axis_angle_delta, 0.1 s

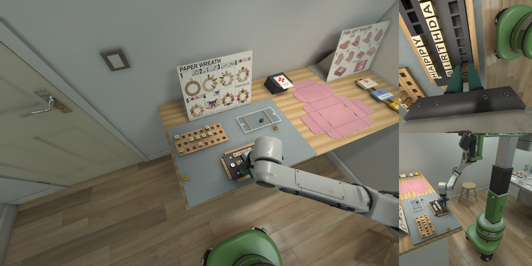R 571 -69 74, 0 -1 -100, -100 0 0, 17. Base. Head -20 61. Camera 504 172 671, 46 -17 -87, -34 -94 0

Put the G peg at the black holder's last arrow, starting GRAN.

position: -0.1 0.0 -1.0; gripper: 1.0
base: 0.0 0.0 0.0
head: 0.1 0.0
